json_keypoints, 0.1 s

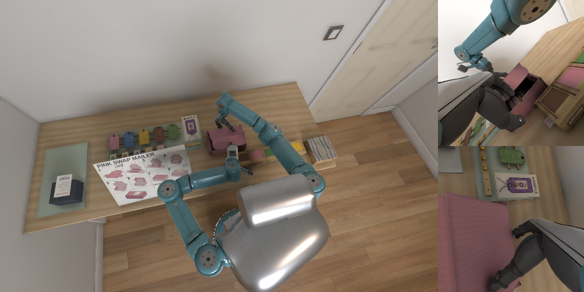R 591 -188 95, -58 -19 -79, 75 24 -62, 96, tips 14 -14 122, 21 104 125, 4 106 125. L 423 -111 138, 21 -13 -97, -82 52 -24, 50, tips 15 -15 124, 21 -79 125, 4 -80 125. Base. Camera 133 191 1151, 33 -24 -91, -55 -84 2
{"right": {"points": [660.9, -165.0, 189.9, 547.2, -202.2, 131.0, 634.1, -173.8, 59.6], "thumb": [14.0, -13.9, 122.1], "index": [20.8, 104.2, 124.7], "middle": [3.8, 106.3, 125.1]}, "left": {"points": [398.6, -96.2, 254.7, 394.5, -93.2, 129.8, 451.9, -129.4, 146.6], "thumb": [15.4, -14.6, 124.3], "index": [21.4, -78.9, 125.3], "middle": [4.0, -80.2, 125.4]}, "base": [0.0, 0.0, 0.000]}

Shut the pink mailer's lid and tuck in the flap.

{"right": {"points": [660.3, -165.2, 189.6, 546.7, -202.4, 130.7, 633.6, -174.0, 59.3], "thumb": [16.0, -10.1, 123.1], "index": [21.0, 106.1, 123.6], "middle": [3.9, 106.7, 124.8]}, "left": {"points": [406.9, -102.0, 241.6, 392.4, -92.1, 117.9, 451.4, -128.6, 127.9], "thumb": [15.5, -14.5, 124.3], "index": [21.4, -79.1, 125.3], "middle": [4.0, -79.7, 125.4]}}
